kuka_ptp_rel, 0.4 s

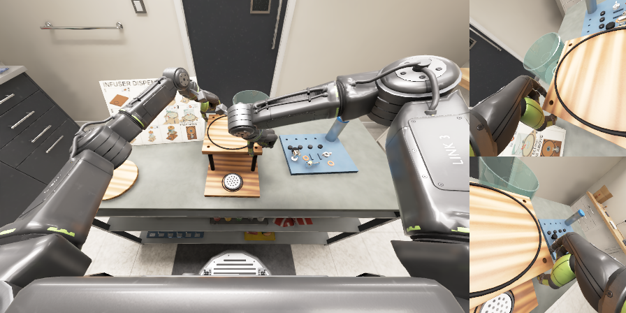R joints 103 16 -112 103 72 -95 133, 482 -84 163, -1 -2 -100, 69 -72 0, 29, tips 14 15 124, 14 75 125, 6 45 63, -10 43 56, -22 41 51. L joints 75 19 -61 53 76 -64 -20, 670 101 164, 0 0 -100, -69 72 0, 25, tips 13 -21 124, 13 -77 125, 6 -45 62, -10 -43 56, -22 -41 51. Torso joints 459. Base. Head 0 52. Camera 103 0 601, 62 0 -79, 0 -100 0

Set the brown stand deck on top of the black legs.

R: PTP_REL {A1 -0.88, A2 -0.18, A3 -0.71, A4 0.56, A5 -1.41, A6 0.26, A7 1.34}
R: GRIP(14.8)
L: PTP_REL {A1 -0.89, A2 0.24, A3 -0.04, A4 0.74, A5 -0.37, A6 0.87, A7 -0.10}
L: GRIP(10.7)
